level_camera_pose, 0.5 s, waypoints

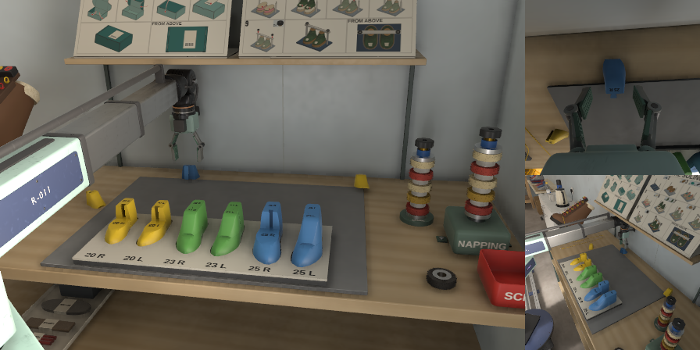R -237 458 1323, 0 100 1, 98 0 -20, 67. Base. Camera 532, -1 37 93, 100 2 0
R441614581500600501598500480067 B500500500

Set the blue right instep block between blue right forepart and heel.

R441625581500600502598500480067
